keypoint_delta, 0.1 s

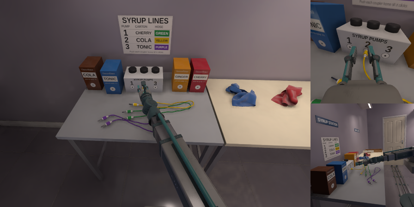R -87 585 756, -25 13 96, 96 -11 27, 30. Base. Head 2 44. Camera 1523, 0 70 72, 100 0 0

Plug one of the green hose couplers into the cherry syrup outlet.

R519506487460488477452480495 B500500500 E500500
